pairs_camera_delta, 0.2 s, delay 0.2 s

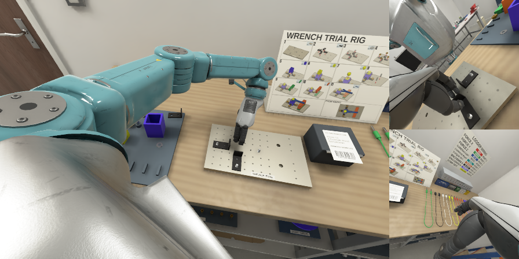R 548 96 145, 0 64 77, 76 -49 41, 96, tips 15 -12 123, 21 106 124, 4 106 125. L 151 24 604, -2 72 70, 33 -66 68, 17, tips 15 -31 124, 21 -63 125, 4 -63 125. Base. Head 50 50. Camera 517, 0 -65 -76

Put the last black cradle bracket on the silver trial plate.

R: thumb thumb_x=+0 thumb_y=+0 thumb_z=+0 middle middle_x=+0 middle_y=+0 middle_z=+0 | L: position x=+0 y=-15 z=-17 grip=+1 thumb thumb_x=+0 thumb_y=+0 thumb_z=+0 index index_x=+0 index_y=+0 index_z=+0 middle middle_x=+0 middle_y=+0 middle_z=+0 | base forward=+0 left=+0 turn_left=+0.0 | head pan=-0.1 tilt=+0.0
